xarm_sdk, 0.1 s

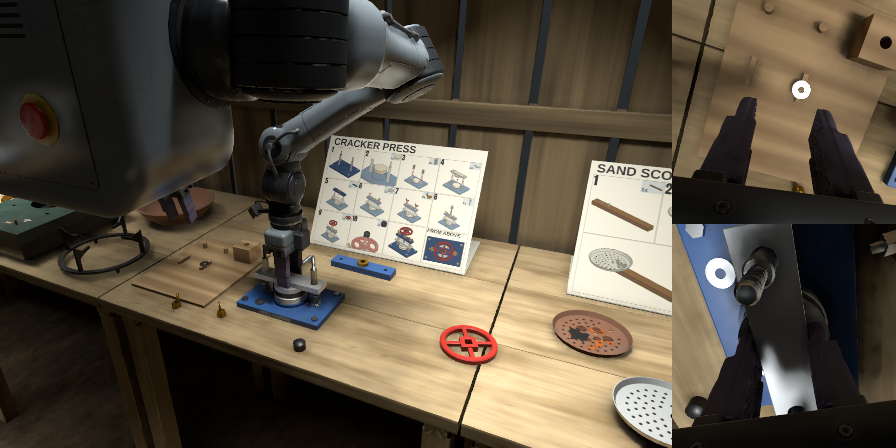R 383 -9 67, 0 1 -100, 100 -3 0, 37. L 402 287 153, 29 3 -96, 11 -99 1, 42. Base. Camera -368 -486 595, 82 40 -42, 43 -90 -2
right.set_servo_cartesian([383.4, -8.5, 67.2, -180.0, -0.4, 88.4])
right.set_gripper_position(332)
left.set_servo_cartesian([401.6, 286.9, 153.0, 179.6, -17.1, 6.5])
left.set_gripper_position(376)
base.move(0.0, 0.0, 0.0)

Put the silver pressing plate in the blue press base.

right.set_servo_cartesian([383.3, -8.4, 67.5, -180.0, -0.4, 88.4])
right.set_gripper_position(448)
left.set_servo_cartesian([401.6, 286.9, 153.1, 179.6, -17.1, 6.5])
base.move(0.1, 0.1, 0.0)
